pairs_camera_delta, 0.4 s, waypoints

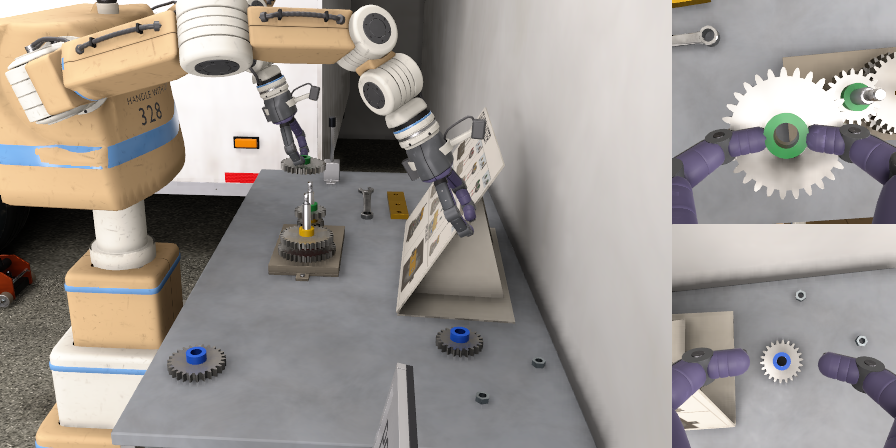R 194 6 1013, 51 84 20, -22 35 -91, 44, tips 0 -30 130, 0 30 130. L -65 -127 1449, 37 88 30, -11 37 -92, 23, tips 0 21 130, 0 -18 131. Base. Camera 562, 1 -93 -36

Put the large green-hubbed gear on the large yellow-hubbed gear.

R: position x=+0 y=+0 z=+0 thumb thumb_x=+0 thumb_y=+0 thumb_z=+0 index index_x=+0 index_y=+0 index_z=+0 | L: position x=+6 y=+0 z=-93 rotation rx=-0.4 ry=+23.9 rz=+9.3 grip=-15 thumb thumb_x=+0 thumb_y=-15 thumb_z=-8 index index_x=+0 index_y=+23 index_z=-15 | base forward=+0 left=+0 turn_left=+0.0
